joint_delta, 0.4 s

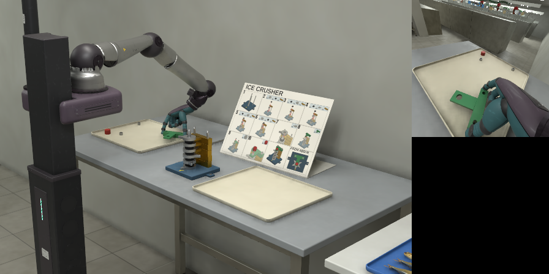R joints -12 89 -23 43 -130 -91 61, 546 105 24, -37 -16 -91, -38 92 0, 63, tips 15 -6 124, 16 99 125, 6 44 65, -9 41 57, -21 40 53. Torso joints 860. Base. Camera -1142 -1862 813, 66 69 -30, 72 -69 0

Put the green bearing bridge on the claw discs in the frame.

R531390489677474524420485t501531502i501469502m500501498r499501499l500500499 B500500500
